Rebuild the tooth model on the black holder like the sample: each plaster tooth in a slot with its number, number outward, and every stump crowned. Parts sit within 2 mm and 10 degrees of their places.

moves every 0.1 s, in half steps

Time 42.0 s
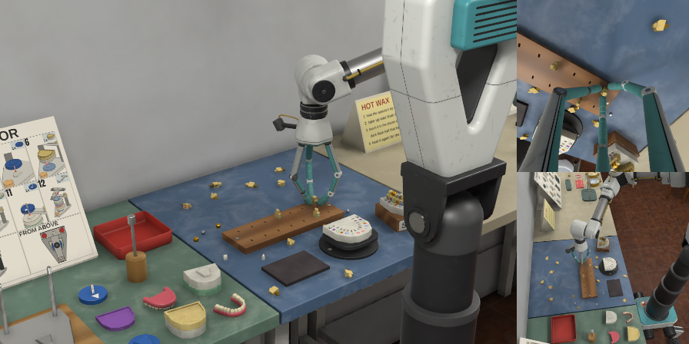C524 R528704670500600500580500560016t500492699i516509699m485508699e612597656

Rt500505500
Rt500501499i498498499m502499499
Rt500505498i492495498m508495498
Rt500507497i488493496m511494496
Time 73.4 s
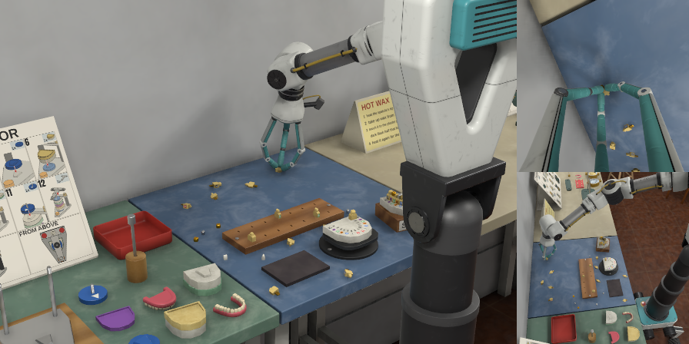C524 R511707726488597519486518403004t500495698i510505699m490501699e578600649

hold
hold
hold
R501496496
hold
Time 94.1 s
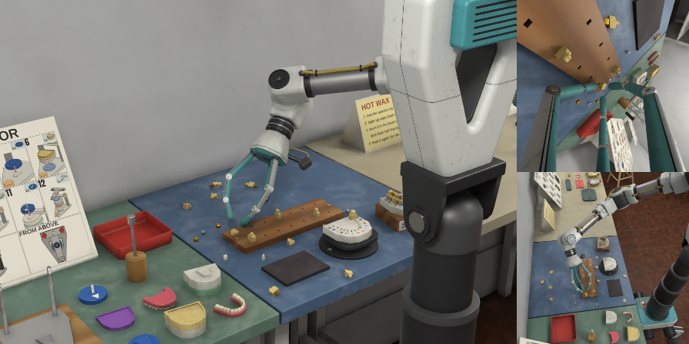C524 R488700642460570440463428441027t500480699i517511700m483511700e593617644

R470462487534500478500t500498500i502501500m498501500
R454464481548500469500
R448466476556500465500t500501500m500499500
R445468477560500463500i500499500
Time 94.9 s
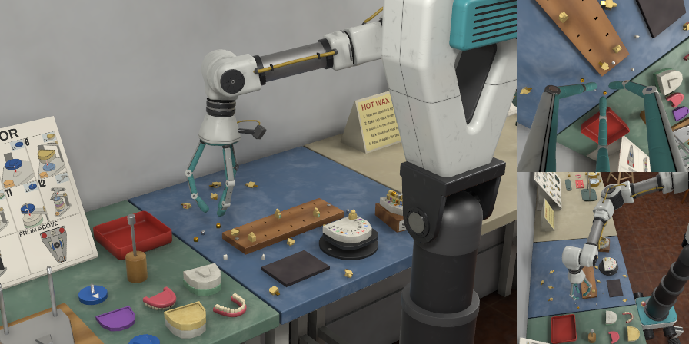C524 R475693640495600492447490416028t500480699i518510699m482510700e571602645

hold
R494492498
R500496500504500498500
hold
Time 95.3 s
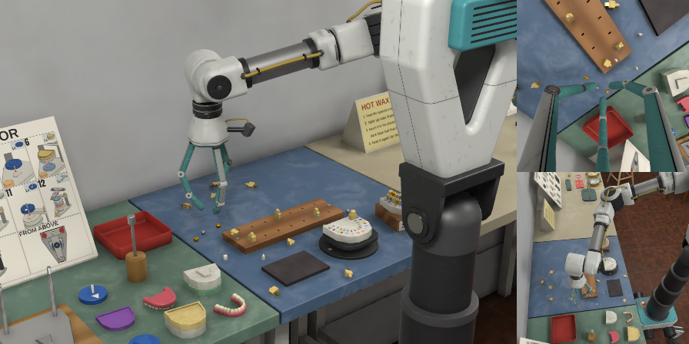C524 R473692640500600500446500416028t500480699i518510699m482510700e564599642

hold
hold
hold
R506496492514500491500
R514498488532502481500
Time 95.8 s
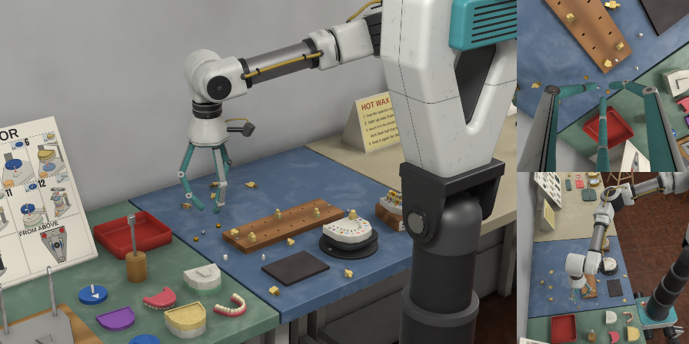C524 R474692640501600501446502416028t500480699i518510699m482510700e563599642

R523508480552502467500
R532520477567502457500
R538530476576502452500
R538534479577502453500
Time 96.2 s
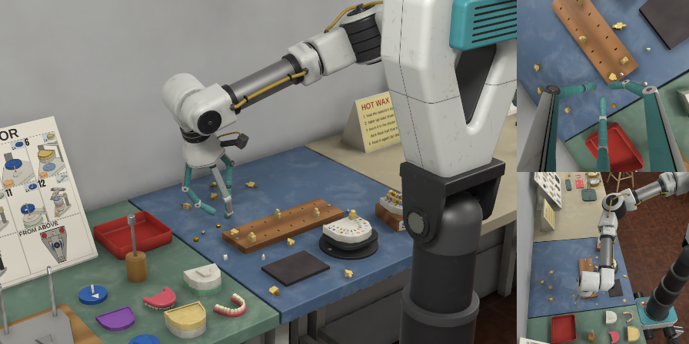C524 R480694639523592532450539423028t500480699i518510699m482510700e550600632

R533534480568502459500
R525530484557502467500
R516518489538500479500
hold
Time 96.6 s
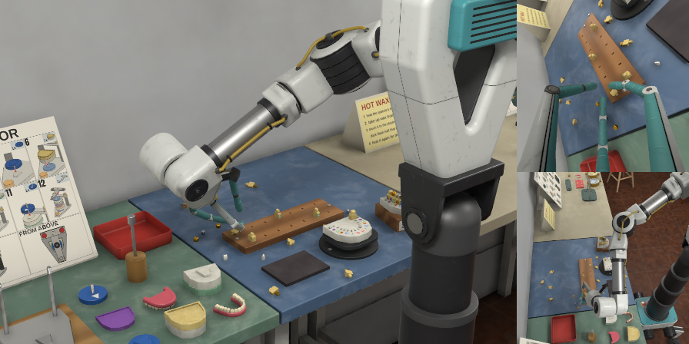C524 R486698638541570559461572442028t500480699i518510699m482510700e537608614

hold
hold
hold
hold
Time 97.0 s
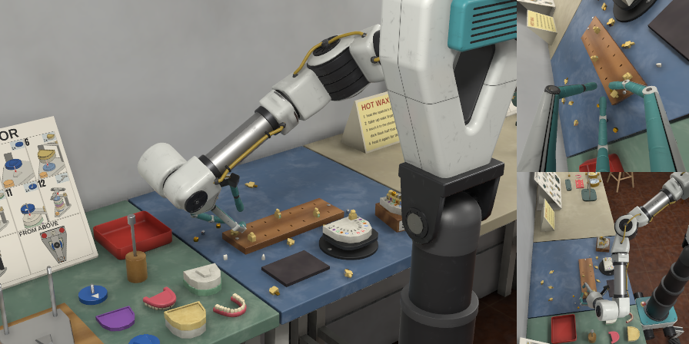C524 R486698639541567562463574445028t500480699i518510699m482510700e536608612

hold
R500510493500494500500e500498497
R498522489500486500500
R499528484500482500500
R499526484500482500500
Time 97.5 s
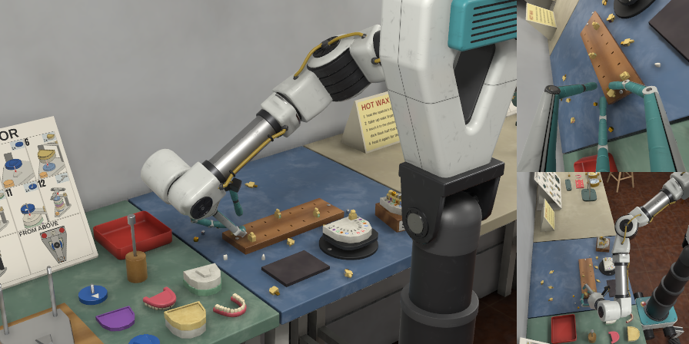C524 R486701638539567564465574443028t500480699i518510699m482510700e537609611

R500520490500488500500
R499514494
hold
R501506498500498500500
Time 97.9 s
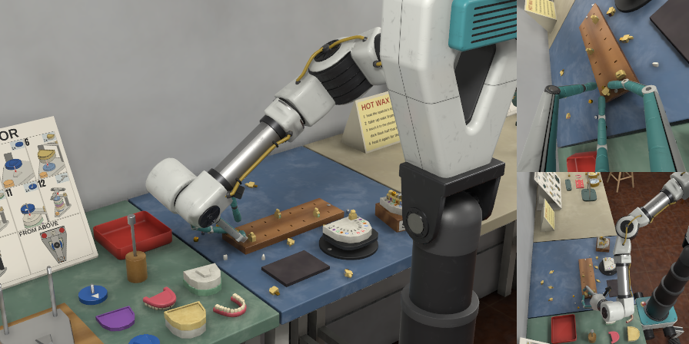C524 R485704637534567566469575441026t500480699i518507699m483507699e537610611

Ri499504500m500504500
Ri499505501m500505501
Rm500506501
Rt500502500i498504501m502503501
Rt500504500i496501501m504501501
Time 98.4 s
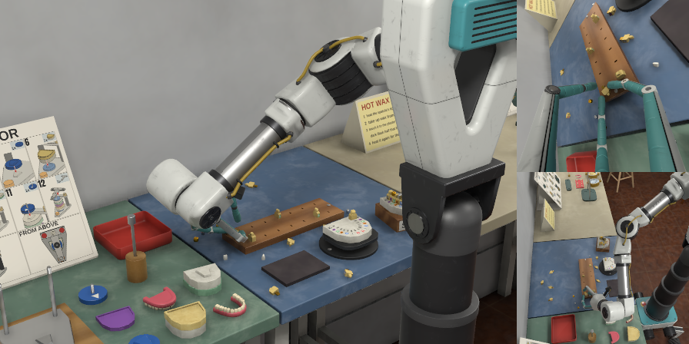C524 R485704637534566567470575441024t500481699i517506699m483506699e537610611

Rt500504501i495501501m505501501
Rt500504500i495501500m505500500
Rt500505500i495500500m505500500
Rt500506499i499503500m501502500
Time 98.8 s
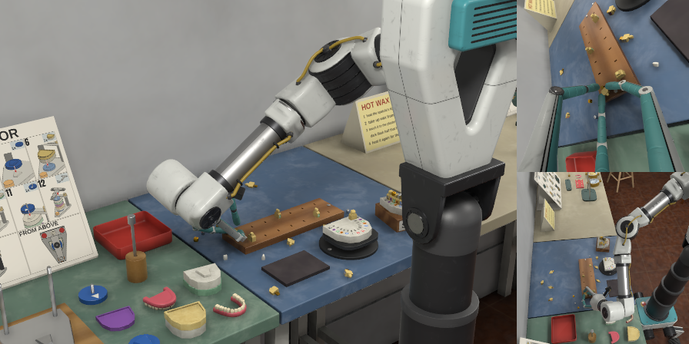C524 R485704637534567566470575441014t500487700i513504699m488504699e537610611

Rt500505500
Rt500505500
Rt500504500
Rt500505500
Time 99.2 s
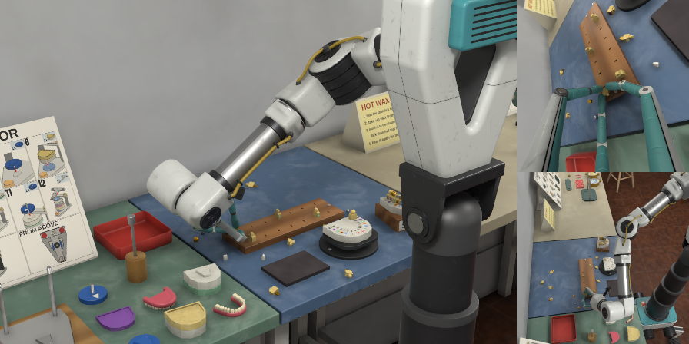C524 R485704637534567566470575441009t500494699i513504699m488504699e537610611

Rt500501500i497502500m503501500
Rt500504498i492499498m508498498
Rt500506496i488496496m512496496
Rt500506497
Rt500503499
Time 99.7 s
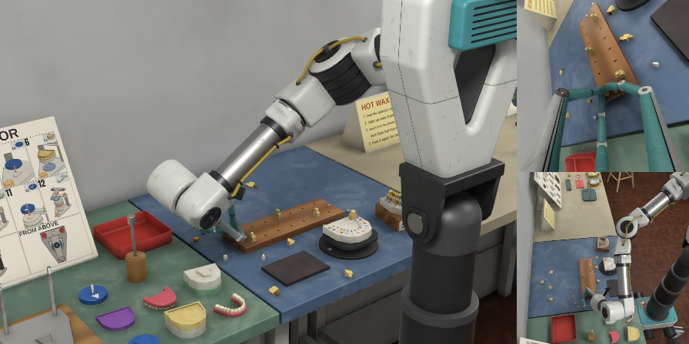C524 R485704637534567566470575441004t500499697i512503698m489503699e537610611

Ri489498497m512497496
Ri491501498
hold
Rm512496496
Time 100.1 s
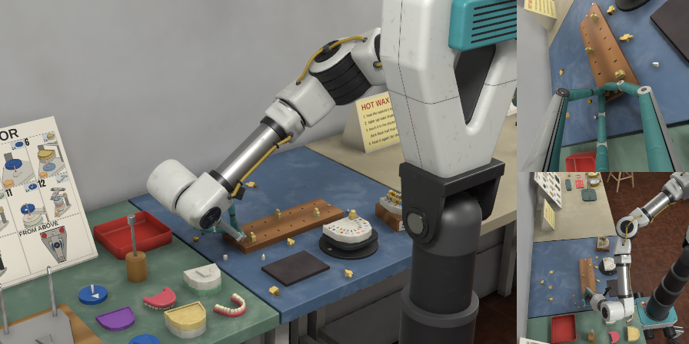C524 R485704637534567566470575441003t500499697i511502698m489503699e537610611

R501498498
R501496498i490502498
R501490498
R501486498
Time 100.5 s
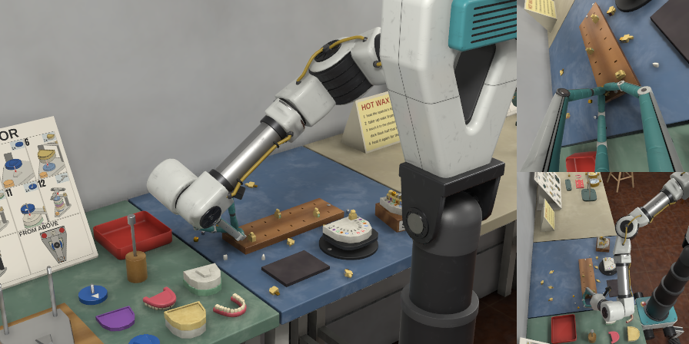C524 R485704637534567566470575441002t500499697i511503698m490502698e537610611

R501482498i490500497
R500482500t500502499i491496497m509498497
R500484497
R500490497
